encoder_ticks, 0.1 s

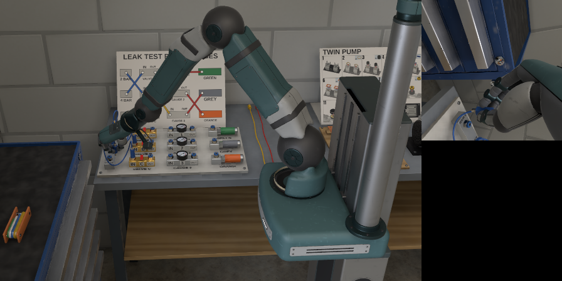R joints 32 33 112 -13 -48, 559 -330 951, 3 -55 -84, 100 7 -1, 5, tips 15 35 124, 24 53 125, 7 56 125. Torso joints 661. Base. Camera 345 1038 1797, -5 -85 -52, -100 6 0
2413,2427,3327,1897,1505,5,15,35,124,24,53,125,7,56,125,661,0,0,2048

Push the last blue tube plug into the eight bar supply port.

2444,2452,3225,1973,1523,0,15,47,120,23,50,124,6,48,121,661,0,0,2048
